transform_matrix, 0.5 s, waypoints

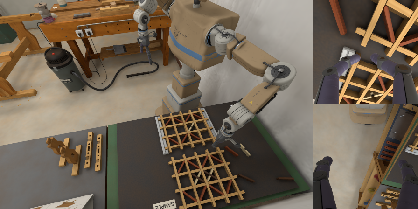R 345 -23 339, 0 0 -100, 0 100 0, 126, tips 0 -74 146, 0 74 147. L 197 605 82, 0 0 -100, 98 19 0, 19, tips 0 18 145, 0 -18 146. Base. Camera 626 752 881, -24 -56 -79, -90 44 -4
right matrix: -1.000 0.000 -0.001 0.345 0.000 1.000 -0.002 -0.023 0.001 -0.002 -1.000 0.339; gripper: 0.126; thumb: 0.000 -0.074 0.146; index: 0.000 0.074 0.147
left matrix: -0.187 0.982 0.003 0.197 0.982 0.187 -0.004 0.605 -0.004 0.002 -1.000 0.082; gripper: 0.019; thumb: 0.000 0.018 0.145; index: 0.000 -0.018 0.146
base: 0.000 0.000 0.000

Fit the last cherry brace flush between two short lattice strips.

right matrix: -1.000 0.000 -0.001 0.345 0.000 1.000 -0.003 -0.023 0.001 -0.003 -1.000 0.339
left matrix: -0.319 0.948 0.005 0.128 0.948 0.319 0.001 0.678 -0.001 0.005 -1.000 0.064; gripper: 0.022; thumb: 0.000 0.019 0.146; index: 0.000 -0.019 0.146
